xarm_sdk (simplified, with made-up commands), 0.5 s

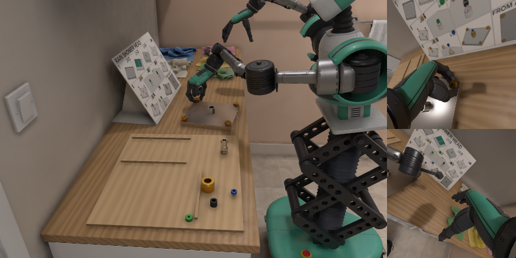R 400 -328 239, 0 0 -100, 100 0 0, 96, tips 15 -12 123, 21 106 124, 4 106 125, -13 107 122, -28 104 102. L 573 -127 37, 0 -1 -100, -89 -45 0, 18, tips 14 -30 124, 23 -63 125, 6 -64 124, -10 -40 65, -21 -39 59. Base. Camera 446 1185 625, 10 -87 -49, -100 -10 -3
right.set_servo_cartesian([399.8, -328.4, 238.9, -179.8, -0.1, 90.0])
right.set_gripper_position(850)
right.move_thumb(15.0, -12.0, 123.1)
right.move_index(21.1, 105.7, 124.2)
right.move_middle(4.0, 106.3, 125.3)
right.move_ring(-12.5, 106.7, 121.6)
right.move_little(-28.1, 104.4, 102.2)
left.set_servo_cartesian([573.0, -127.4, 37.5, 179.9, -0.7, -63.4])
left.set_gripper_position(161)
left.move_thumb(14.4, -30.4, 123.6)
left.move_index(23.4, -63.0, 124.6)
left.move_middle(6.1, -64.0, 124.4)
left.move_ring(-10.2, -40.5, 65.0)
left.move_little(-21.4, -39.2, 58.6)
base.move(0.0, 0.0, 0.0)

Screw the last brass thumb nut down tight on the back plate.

right.set_servo_cartesian([399.6, -327.7, 238.7, -179.8, -0.2, 90.0])
left.set_servo_cartesian([571.9, -126.9, 37.7, 179.8, -0.2, -59.9])
left.set_gripper_position(14)
left.move_thumb(17.7, -52.9, 115.6)
left.move_index(22.4, -52.8, 121.5)
left.move_middle(5.6, -54.7, 121.0)
left.move_ring(-10.0, -40.1, 59.7)
left.move_little(-20.9, -39.2, 54.3)
